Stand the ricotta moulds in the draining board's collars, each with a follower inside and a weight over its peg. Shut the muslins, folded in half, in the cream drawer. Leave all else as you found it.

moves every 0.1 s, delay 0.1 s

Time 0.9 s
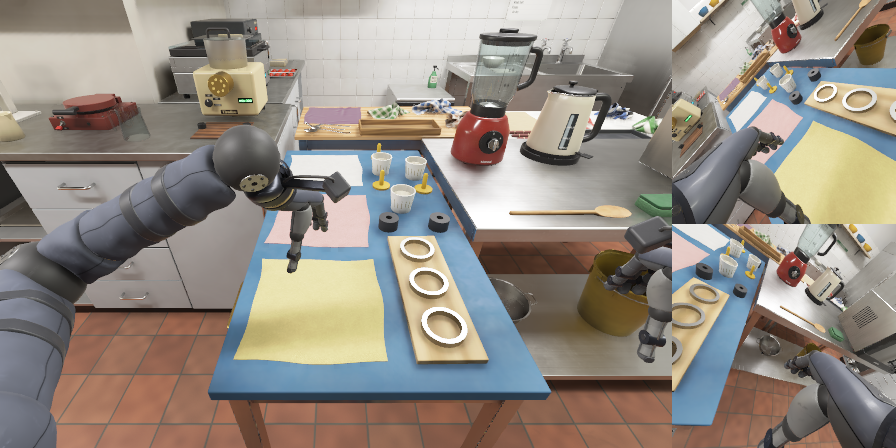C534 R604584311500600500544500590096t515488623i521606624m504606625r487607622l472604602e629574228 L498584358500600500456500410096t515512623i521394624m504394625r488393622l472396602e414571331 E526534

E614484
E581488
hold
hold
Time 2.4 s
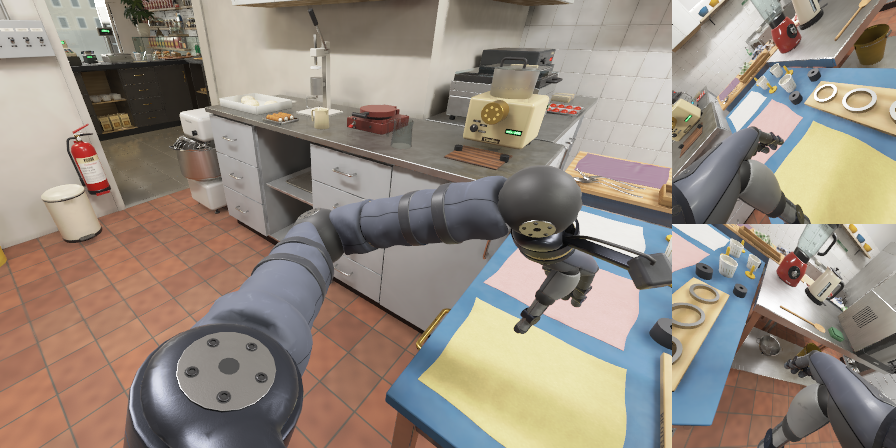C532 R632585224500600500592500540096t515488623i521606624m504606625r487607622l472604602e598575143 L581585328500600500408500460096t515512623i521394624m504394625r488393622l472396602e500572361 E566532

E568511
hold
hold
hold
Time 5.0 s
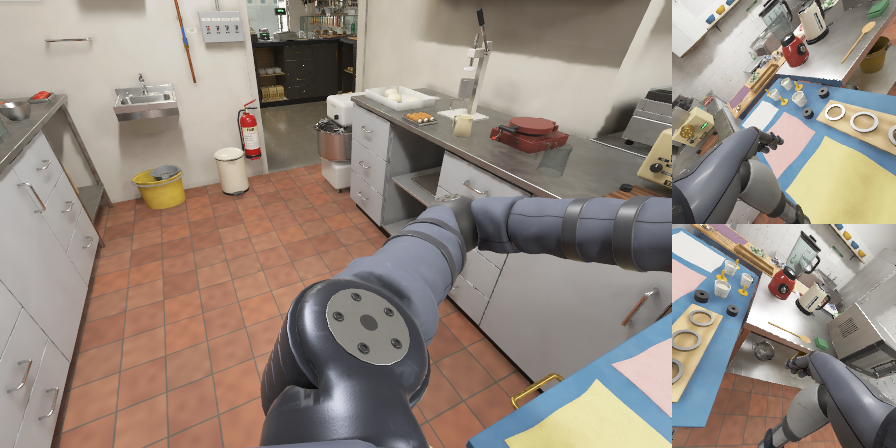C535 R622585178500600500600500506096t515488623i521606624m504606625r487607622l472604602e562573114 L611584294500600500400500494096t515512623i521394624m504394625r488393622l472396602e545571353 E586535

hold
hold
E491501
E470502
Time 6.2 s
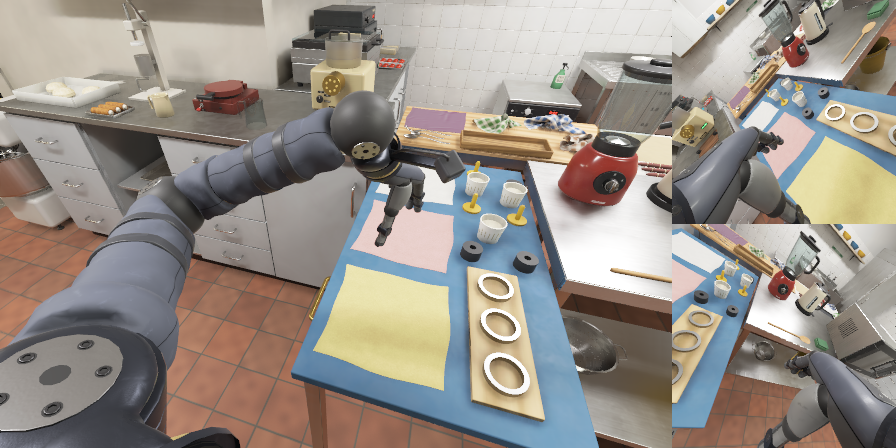C539 R614582298500600500555500583096t515488623i521606624m504606625r487607622l472604602e628572211 L515582358500600500445500417096t515512623i521394624m504394625r488393622l472396602e428569342 E533539

E378510
E406507
E440504
hold
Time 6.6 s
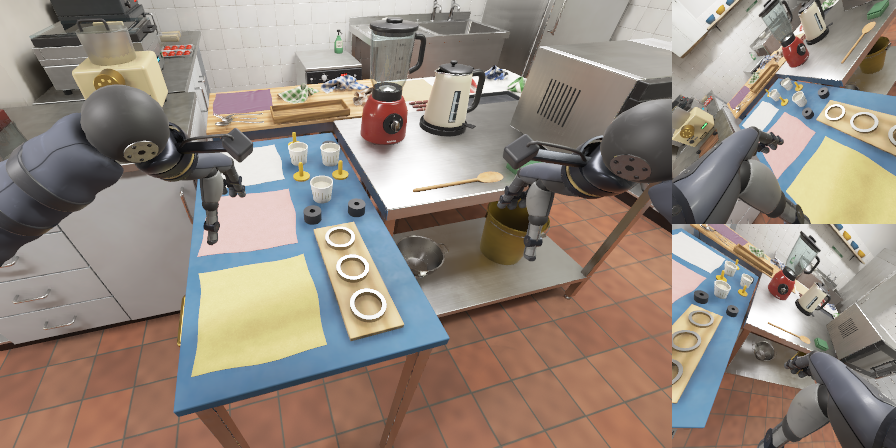C542 R566582346500600500508500600096t515488623i521606624m504606625r487607622l472604602e621571278 L450581350500600500492500400096t515512623i521394624m504394625r488393622l472396602e382568294 E504542

hold
hold
hold
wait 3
B500500502
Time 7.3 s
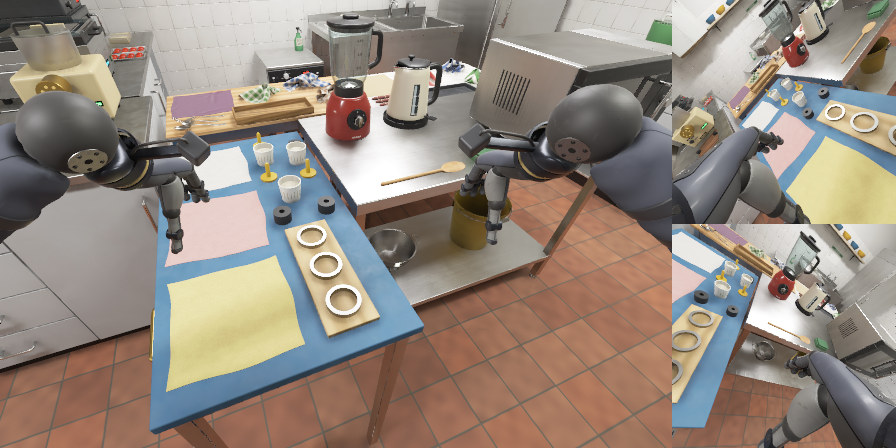C542 R557582350500600500501500600096t515488623i521606624m504606625r487607622l472604602e617571286 L441581347500600500499500400096t515512623i521394624m504394625r488393622l472396602e378568286 E500542

B500500506
B500500513
B500500520
B500500526
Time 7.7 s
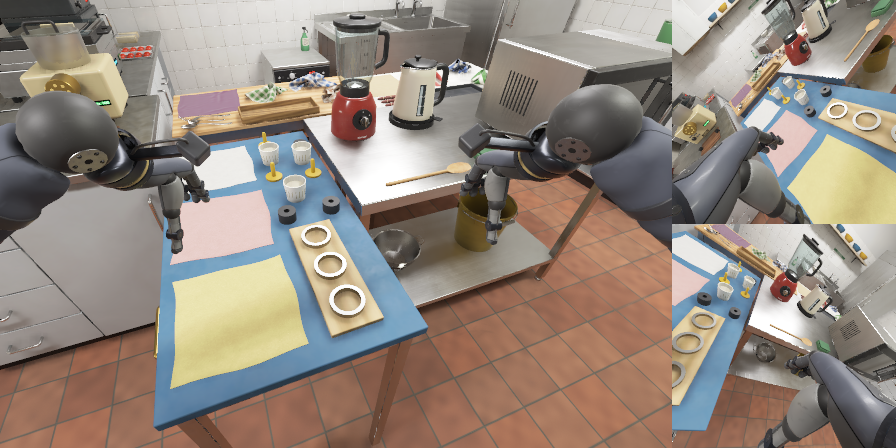C542 R557582350500600500501500600096t515488623i521606624m504606625r487607622l472604602e617571285 L441581347500600500499500400096t515512623i521394624m504394625r488393622l472396602e378568287 E500542

R499500500 B500500531
R499500500 L499500499 B500500537
B500500543
L499500500 B500500548
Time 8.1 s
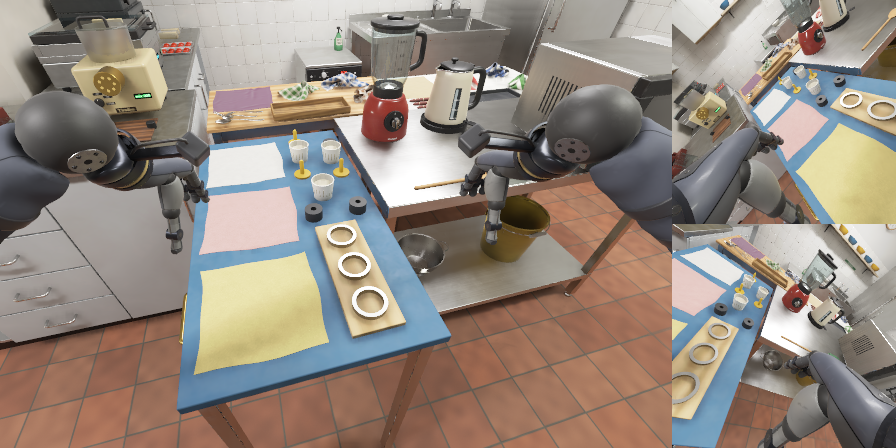C542 R557582350500600500501500600096t515488623i521606624m504606625r487607622l472604602e618571284 L441581346500600500499500400096t515512623i521394624m504394625r488393622l472396602e379568287 E500542

B500500553
R499499500 L499500500 B500500557
B500500562
R499500500 B500500566
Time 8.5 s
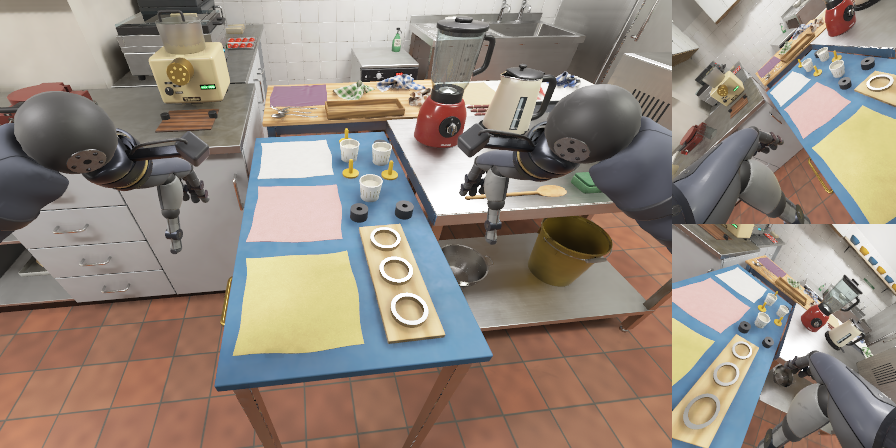C542 R557581350500600500501500600096t515488623i521606624m504606625r487607622l472604602e618571284 L441581347500600500499500400096t515512623i521394624m504394625r488393622l472396602e379568288 E500542

B500500570
L499500499 B500500574
B500500577
B502500582
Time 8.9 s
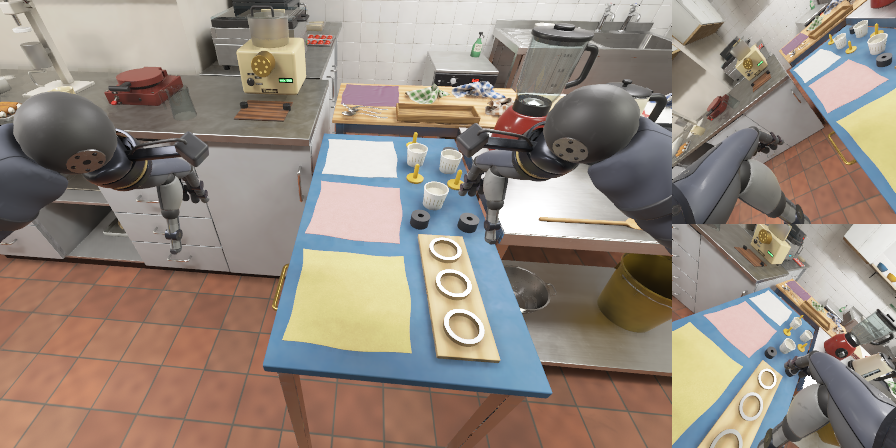C542 R557581351500600500500500600096t515488623i521606624m504606625r487607622l472604602e621571283 L442582346500600500500500400096t515512623i521394624m504394625r488393622l472396602e381568289 E500542

B502500584
B501500585
B500500586
B499500586
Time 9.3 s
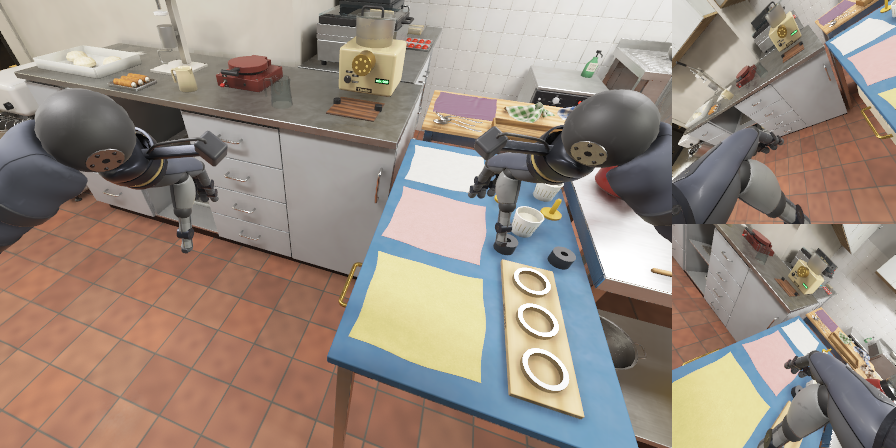C542 R562582350500600500501500600096t515488623i521606624m504606625r487607622l472604602e623571282 L446582346500600500499500400096t515512623i521394624m504394625r488393622l472396602e384568288 E500542

B498500587
R478495501500499498500 B499500588
L477507502 B500500589
R486498501 B500500587
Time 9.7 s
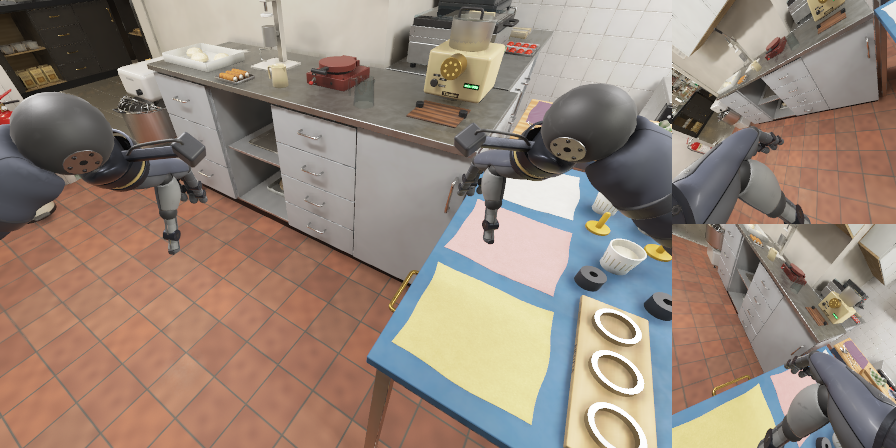C542 R555582351499600500500500600096t515488623i521606624m504606625r487607622l472604602e615571283 L439581346499600500499500400096t515512623i521394624m504394625r488393622l472396602e376568288 E500542

B500500586
B500500583
B500500581
B500500579
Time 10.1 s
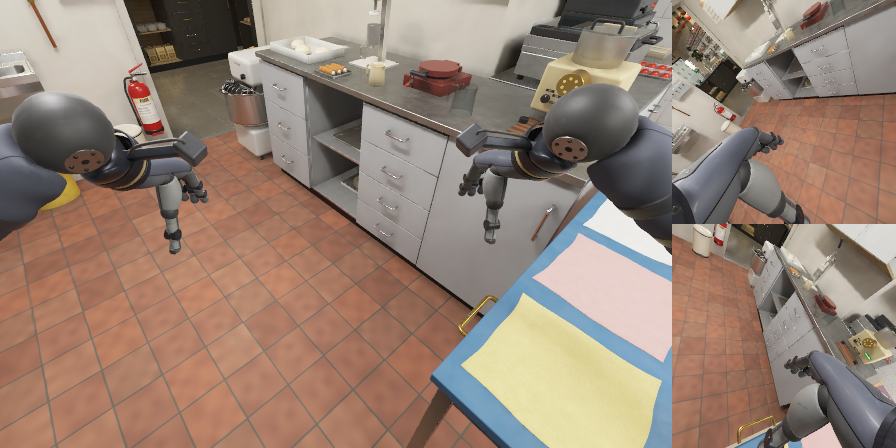C542 R557581351500600500500500600096t515488623i521606624m504606625r487607622l472604602e617571284 L441581347500600500499500400096t515512623i521394624m504394625r488393622l472396602e378568289 E500542

B501500580
B502500578
B501500573
R505500498 B500500567
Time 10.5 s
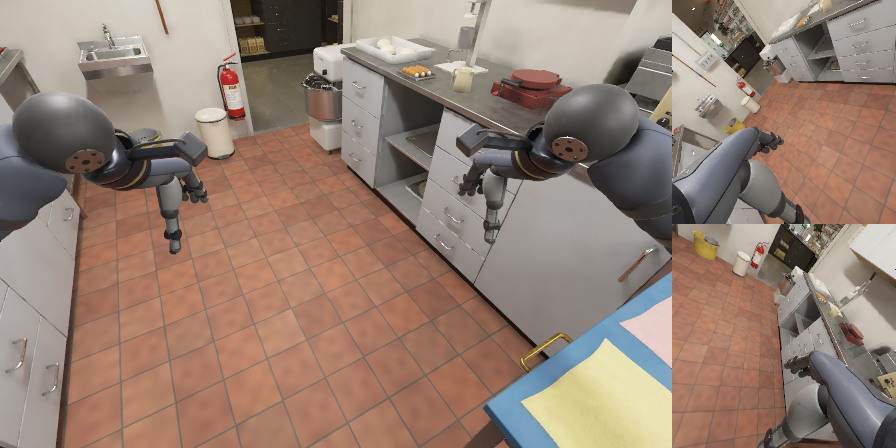C542 R557581350500600500500500600096t515488623i521606624m504606625r487607622l472604602e620571283 L441582346500600500499500400096t515512623i521394624m504394625r488393622l472396602e381568288 E500542

B499500561
B499500556
L499500500 B500500552
L500500500 B500500547
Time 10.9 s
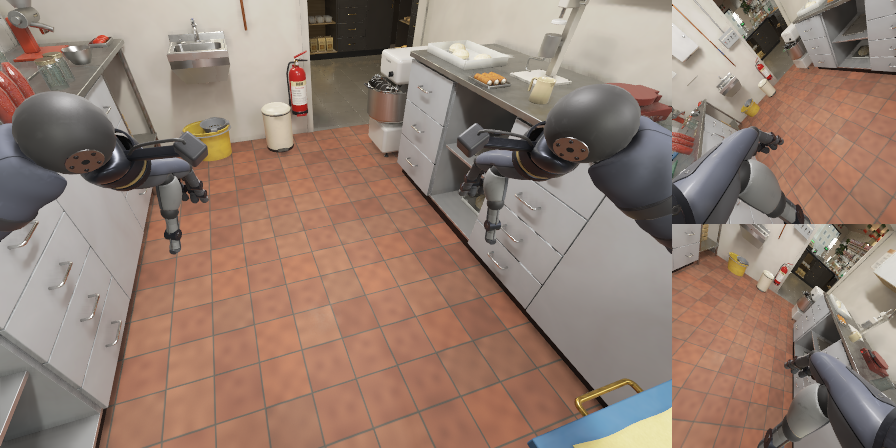C542 R557582351500600500500500600096t515488623i521606624m504606625r487607622l472604602e618571284 L441581346500600500499500400096t515512623i521394624m504394625r488393622l472396602e379568287 E500542

R501500500 B500500542
B499500536
B499500529
L501500500 B499500522
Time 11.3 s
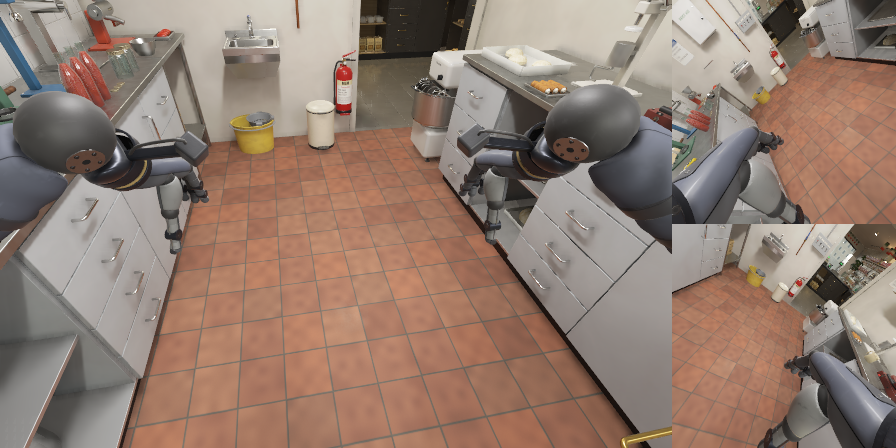C542 R557582350500600500500500600096t515488623i521606624m504606625r487607622l472604602e617571285 L441581346500600500499500400096t515512623i521394624m504394625r488393622l472396602e378568287 E500542

R501500500 B499500515
R502500500 L502500501 B499500510
hold
B501500501
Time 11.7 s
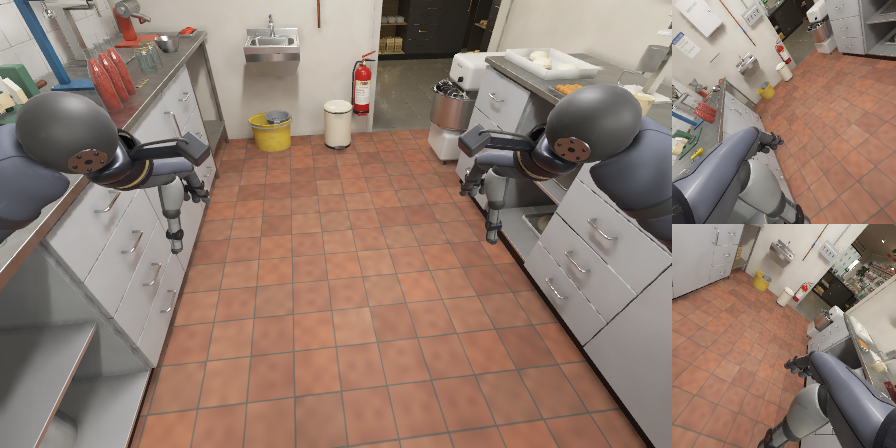C542 R557581350500600500500500600096t515488623i521606624m504606625r487607622l472604602e617571286 L442581347500600500499500400096t515512623i521394624m504394625r488393622l472396602e378568286 E500542

B505500500
R500500500 B512500500
B518500501
B524500502
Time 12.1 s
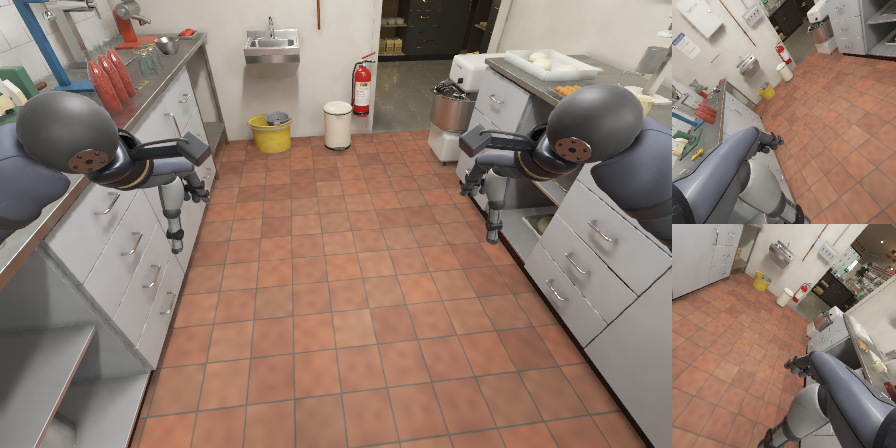C542 R557581351500600500500500600096t515488623i521606624m504606625r487607622l472604602e617571286 L442581347500600500499500400096t515512623i521394624m504394625r488393622l472396602e378568286 E500542

B528500502
B533500502
B538500502
B543500501
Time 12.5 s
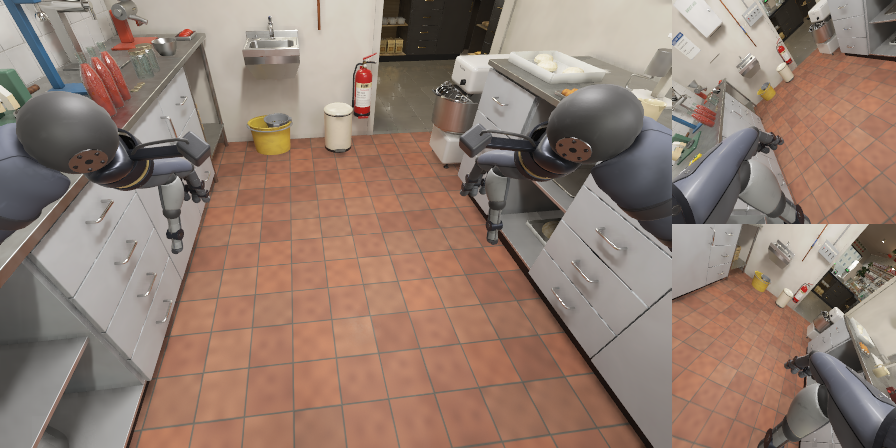C542 R557581350500600500500500600096t515488623i521606624m504606625r487607622l472604602e617571284 L442581347500600500499500400096t515512623i521394624m504394625r488393622l472396602e378568284 E500542

B547500501
B551500500
B555500500
B558500500
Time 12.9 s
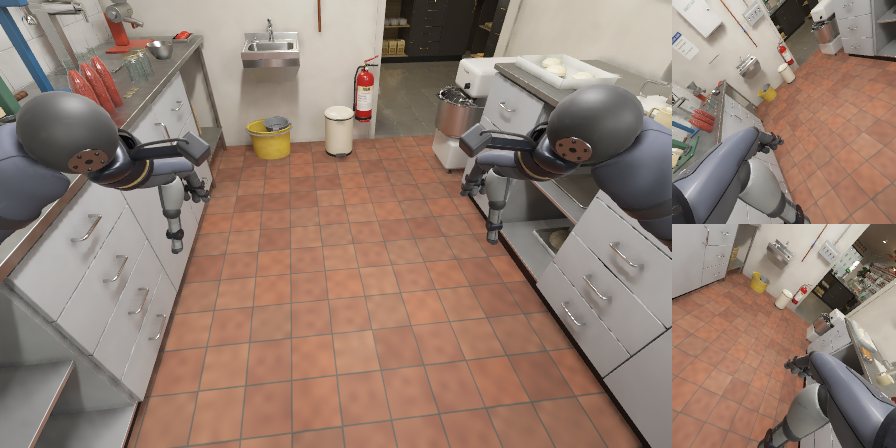C542 R557581350500600500500500600096t515488623i521606624m504606625r487607622l472604602e617571283 L442581347500600500499500400096t515512623i521394624m504394625r488393622l472396602e378568283 E500542

B562500501
B565500501
B568500500
R500501501 B570500500
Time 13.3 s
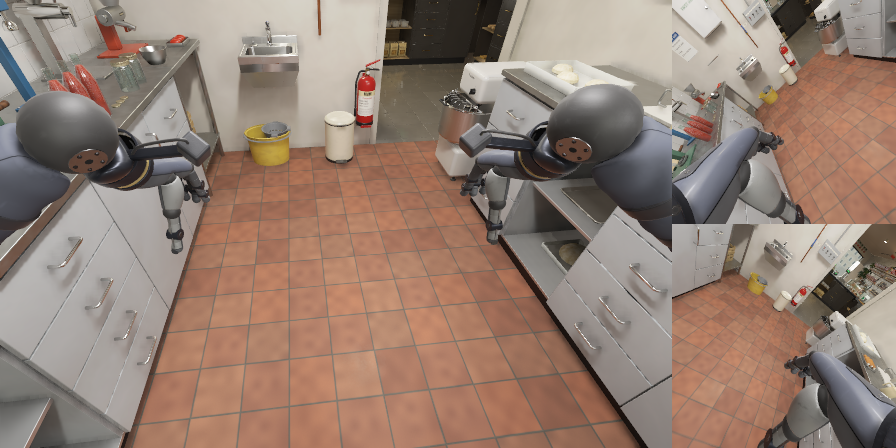C542 R557581350500600500500500600096t515488623i521606624m504606625r487607622l472604602e617571283 L442581347500600500499500400096t515512623i521394624m504394625r488393622l472396602e378568282 E500542

B572500500
B573500501
B574500500
B576500500
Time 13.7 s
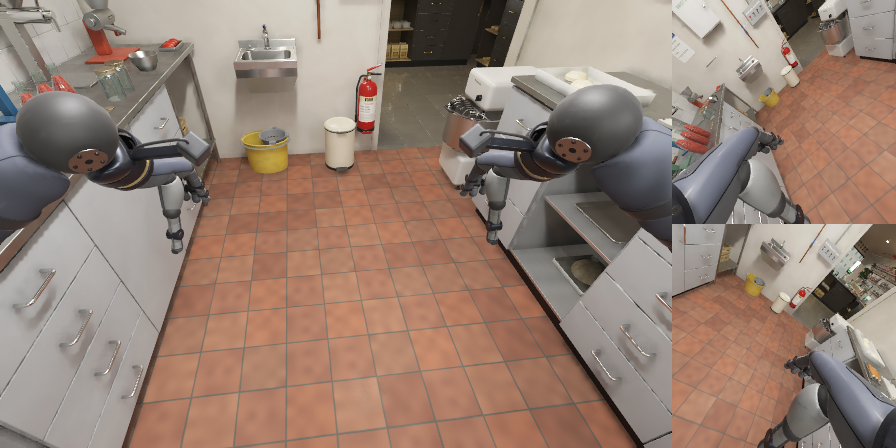C542 R557582350500600500500500600096t515488623i521606624m504606625r487607622l472604602e617571282 L442581347500600500499500400096t515512623i521394624m504394625r488393622l472396602e378568282 E500542

B576500500
B576500501
B575500501
B575500501
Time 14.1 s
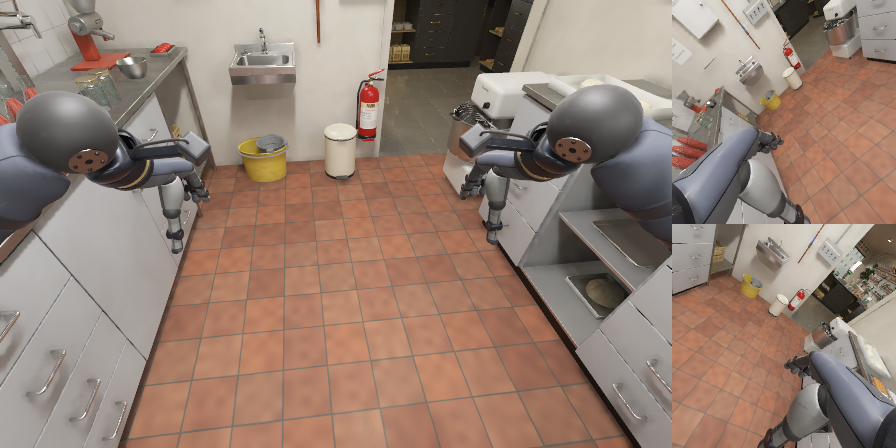C542 R557582350500600500500500600096t515488623i521606624m504606625r487607622l472604602e617571282 L442581347500600500499500400096t515512623i521394624m504394625r488393622l472396602e378568281 E500542

B574500500
B572500500
B570500500
B568500501
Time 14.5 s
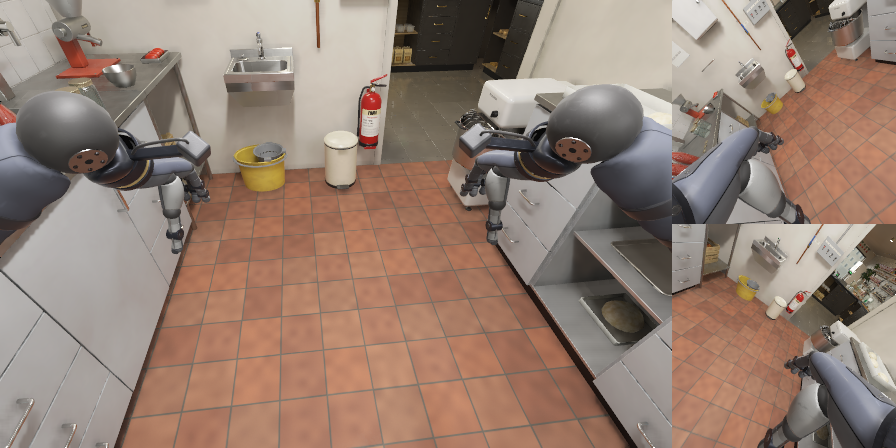C542 R557582350500600500500500600096t515488623i521606624m504606625r487607622l472604602e617571282 L442582347500600500499500400096t515512623i521394624m504394625r488393622l472396602e378568282 E500542

B565500500
B562500500
B558500500
B555500501
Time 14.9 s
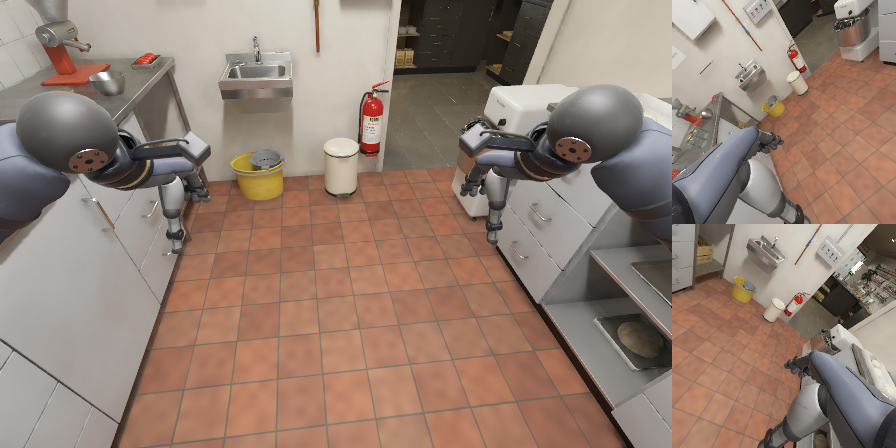C542 R557582350500600500500500600096t515488623i521606624m504606625r487607622l472604602e617571283 L442582347500600500499500400096t515512623i521394624m504394625r488393622l472396602e378568282 E500542

B551500501
B547500500
B542500500
B538500500
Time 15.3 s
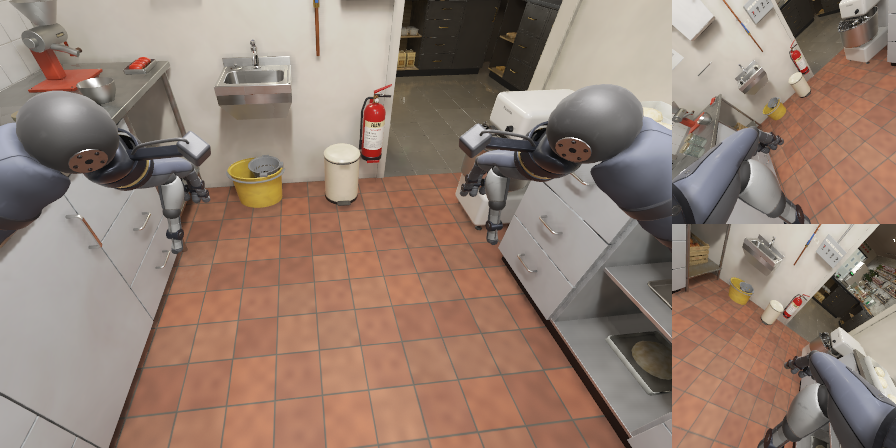C542 R557582350500600500500500600096t515488623i521606624m504606625r487607622l472604602e617571283 L442582347500600500499500400096t515512623i521394624m504394625r488393622l472396602e378568283 E500542

B533500500
B528500500
B522500500
B517500500
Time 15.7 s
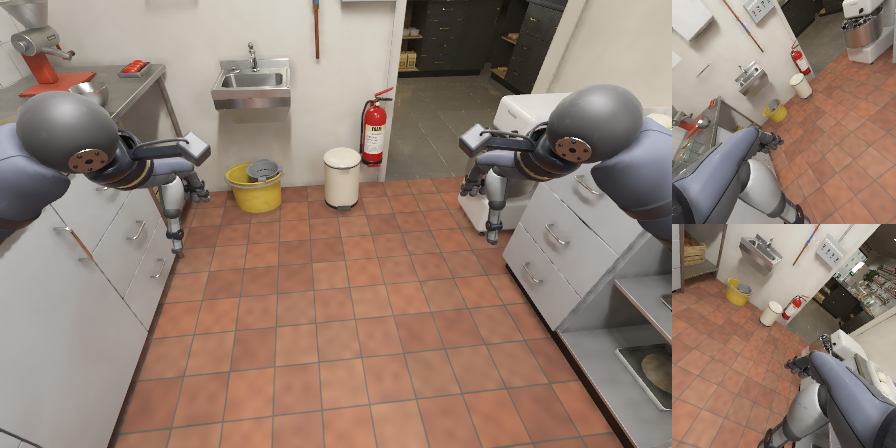C542 R557582350500600500500500600096t515488623i521606624m504606625r487607622l472604602e617571284 L442582347500600500499500400096t515512623i521394624m504394625r488393622l472396602e378568284 E500542

B511500500
B506500500
B502500499
B502500496
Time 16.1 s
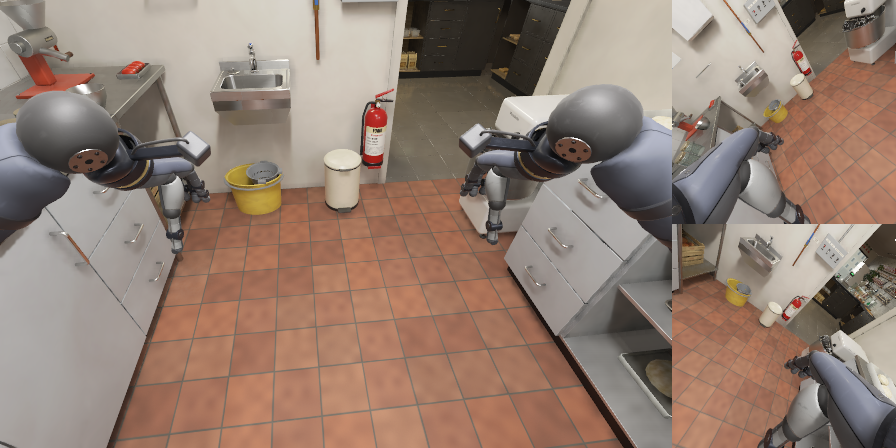C542 R557582350500600500500500600096t515488623i521606624m504606625r487607622l472604602e617571286 L442582347500600500499500400096t515512623i521394624m504394625r488393622l472396602e378568285 E500542

B504500492
B506500488
B508500484
B510500480
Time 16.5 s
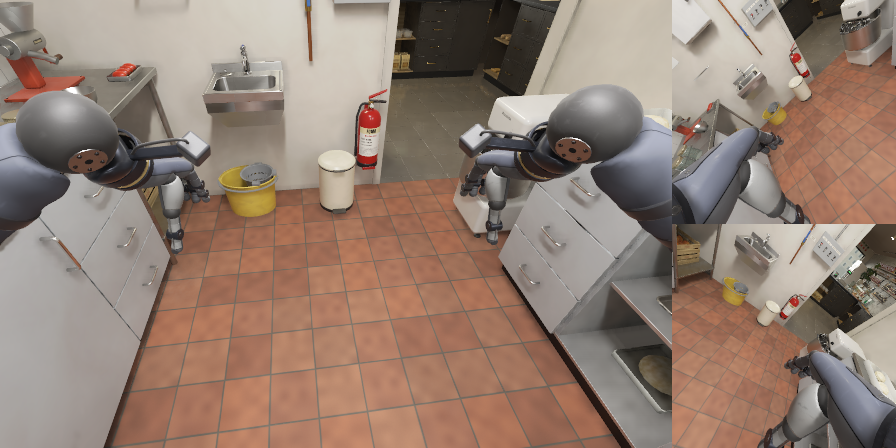C542 R557581350500600500500500600096t515488623i521606624m504606625r487607622l472604602e617571286 L442581347500600500499500400096t515512623i521394624m504394625r488393622l472396602e378568285 E500542

B512500477
B514500473
R501500500 B516500469
L501500501 B518500465
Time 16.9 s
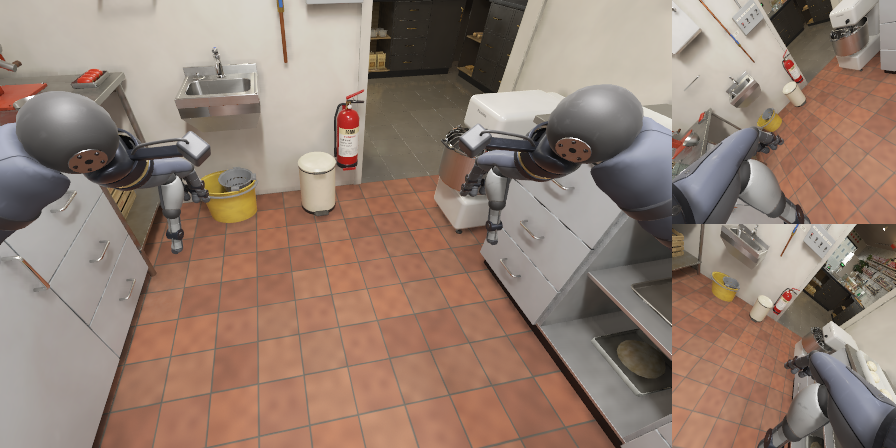C542 R557581350500600500500500600096t515488623i521606624m504606625r487607622l472604602e616571287 L442581347500600500499500400096t515512623i521394624m504394625r488393622l472396602e377568284 E500542

B520499462
B522499458
B524499455
B525499453
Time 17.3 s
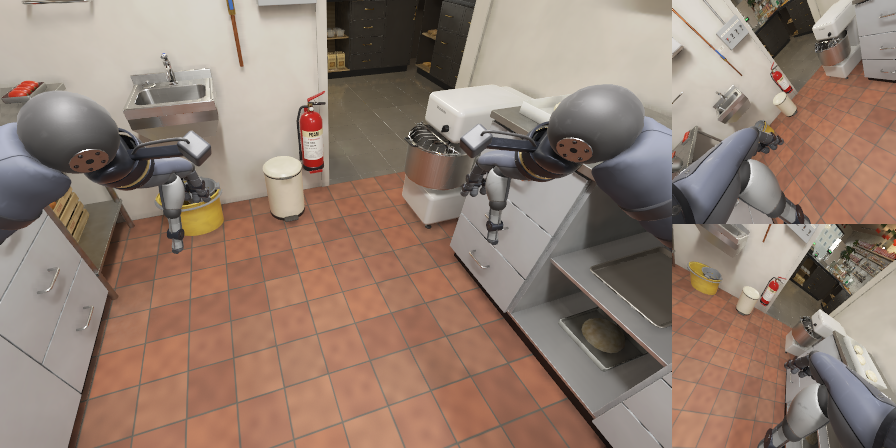C542 R558581350500600500500500600096t515488623i521606624m504606625r487607622l472604602e616571287 L442581347500600500499500400096t515512623i521394624m504394625r488393622l472396602e377568283 E500542

R500500500500501500500 B527499449
R501500500 L501500500 B529499445
B531498441
B532498438
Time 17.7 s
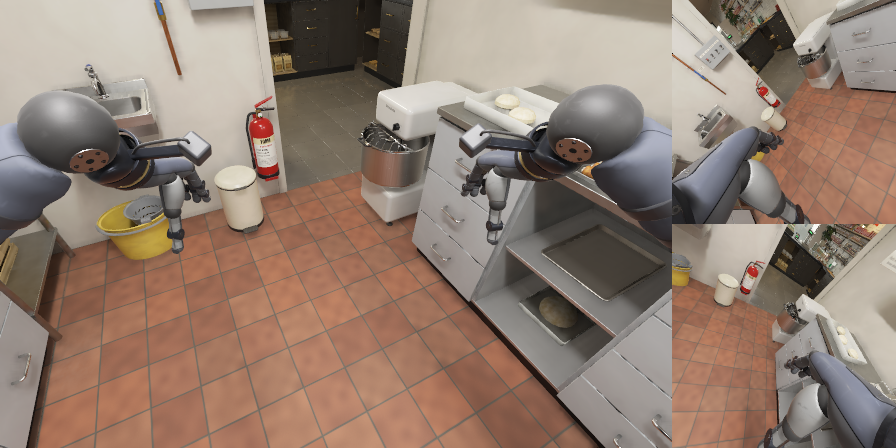C542 R558581350500600500501500600096t515488623i521606624m504606625r487607622l472604602e616571287 L442581347500600500499500400096t515512623i521394624m504394625r488393622l472396602e377568282 E500542

B533498437
B534498435
B536498432
B538497429
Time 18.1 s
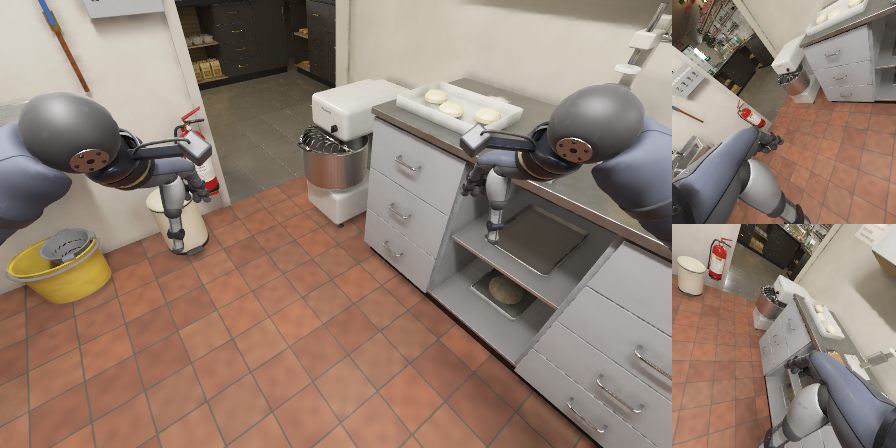C542 R558581350500600500501500600096t515488623i521606624m504606625r487607622l472604602e616571287 L442581347500600500499500400096t515512623i521394624m504394625r488393622l472396602e377568281 E500542

L501500501 B539497426
R502501500 B540497424
B541497424
B542497421
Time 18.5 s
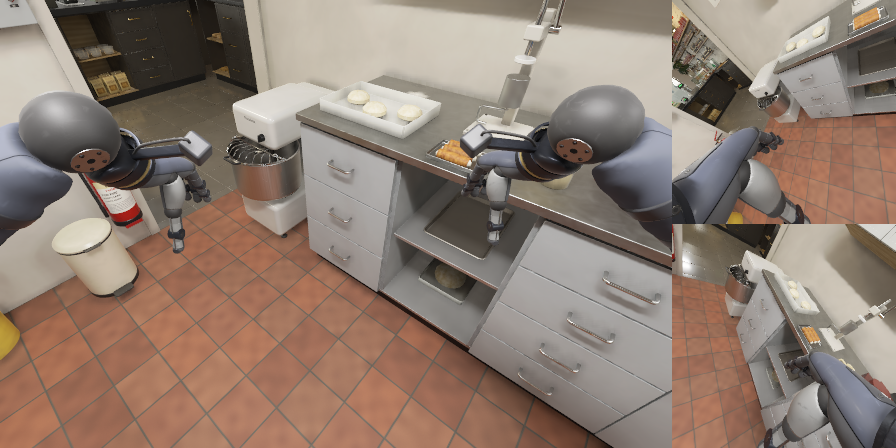C542 R558582350500600500501500600096t515488623i521606624m504606625r487607622l472604602e615571287 L442582347500600500499500400096t515512623i521394624m504394625r488393622l472396602e376568280 E500542

B543496419
B543496418
B544496417
B545496417
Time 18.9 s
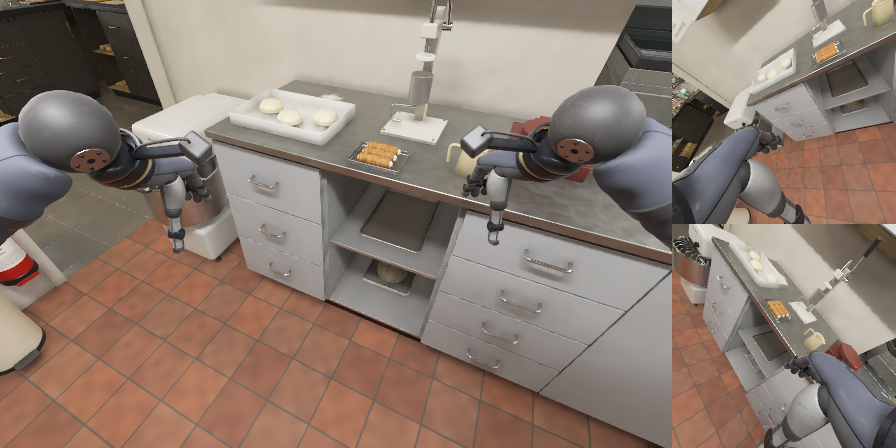C542 R558582350500600500501500600096t515488623i521606624m504606625r487607622l472604602e616571287 L442582347500600500499500400096t515512623i521394624m504394625r488393622l472396602e377568280 E500542

B546496415
B546496414
B546496413
B546496412
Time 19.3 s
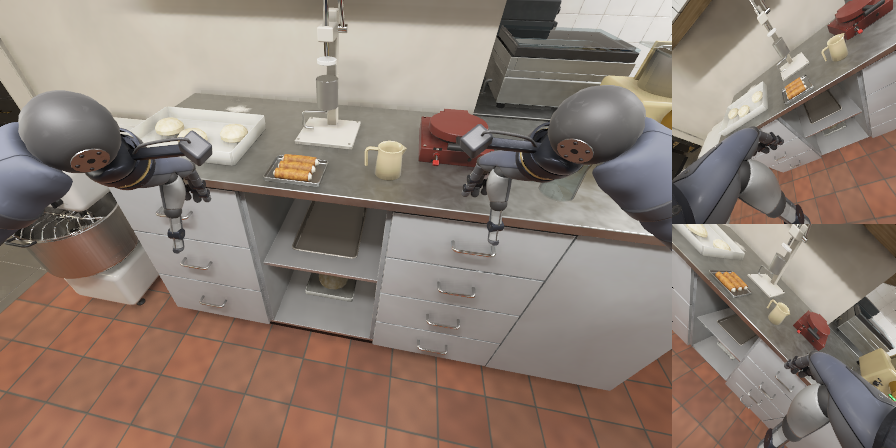C542 R558582350500600500501500600096t515488623i521606624m504606625r487607622l472604602e616571287 L442582347500600500499500400096t515512623i521394624m504394625r488393622l472396602e376568279 E500542

B547495412
B547495411
B547495413
B546495414
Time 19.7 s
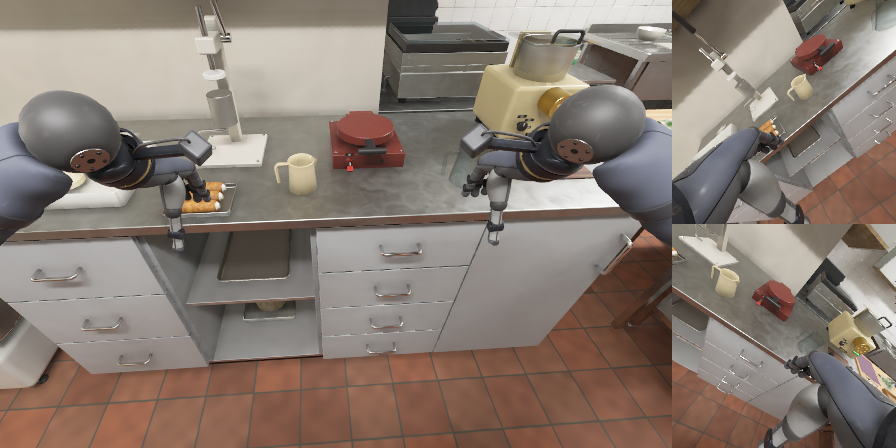C542 R558582350500600500501500600096t515488623i521606624m504606625r487607622l472604602e615571287 L442582347500600500499500400096t515512623i521394624m504394625r488393622l472396602e376568279 E500542

L501499499 B546495414
B546495414
B546495415
B545495417
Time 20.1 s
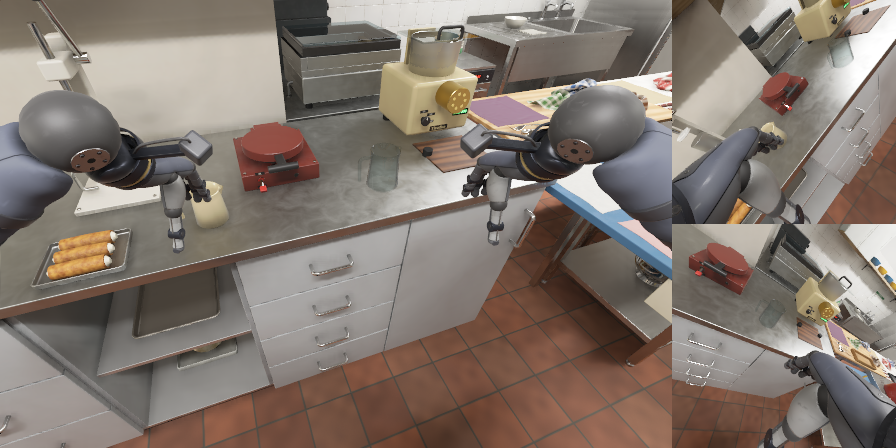C542 R558582350500600500501500600096t515488623i521606624m504606625r487607622l472604602e615571287 L442581347500600500499500400096t515512623i521394624m504394625r488393622l472396602e376568280 E500542

B545496419
B544496421
B543496421
B542496422
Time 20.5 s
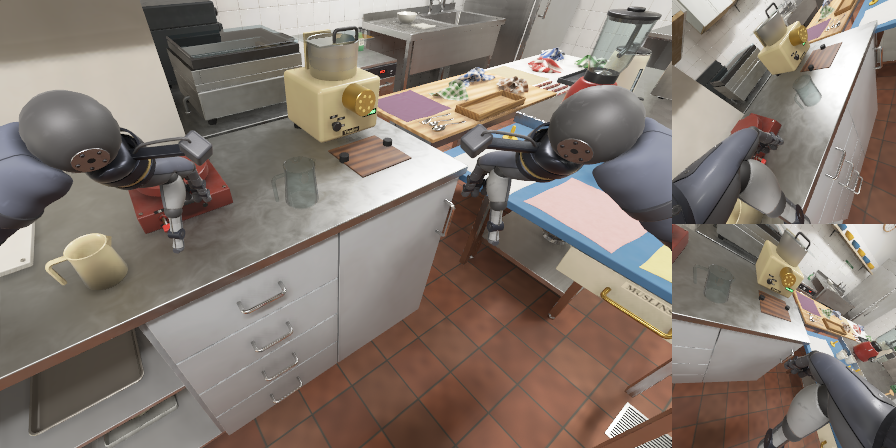C542 R558582350500600500501500600096t515488623i521606624m504606625r487607622l472604602e615571287 L442581347500600500499500400096t515512623i521394624m504394625r488393622l472396602e376568280 E500542

B542496426
B541496428
B539497430
B538497433
